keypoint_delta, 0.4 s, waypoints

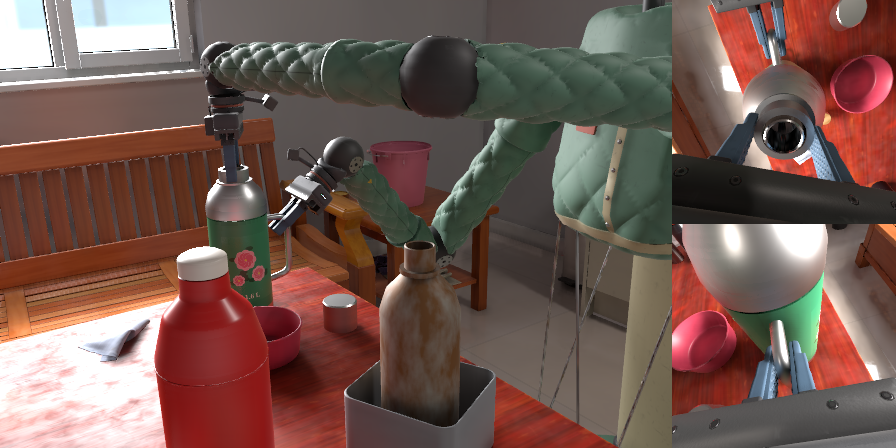R -139 406 1316, -70 62 -35, -45 0 89, 13. L -216 276 1278, 0 100 -1, 6 -1 -100, 59. Base. Camera 573, -1 29 96, 100 4 0

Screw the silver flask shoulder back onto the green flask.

R500500500494501512506501488 L501504500459500482539499520 B500500500
